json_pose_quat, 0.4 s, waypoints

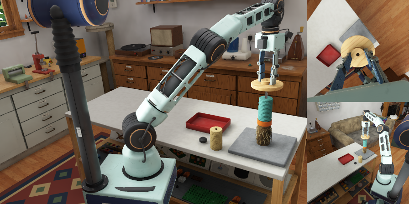R 428 -436 334, 0 0 -100, -74 -67 0, 47. Base. Camera -746 -307 726, 88 28 -38, 26 -96 -9
{"arm": {"position": [0.428, -0.436, 0.334], "rotation": [0.001, 0.914, -0.406, -0.002], "gripper": 0.047}, "base": [0.000, 0.000, 0.000]}

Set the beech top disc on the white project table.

{"arm": {"position": [0.471, -0.300, 0.325], "rotation": [0.000, 0.914, -0.406, -0.001], "gripper": 0.037}}
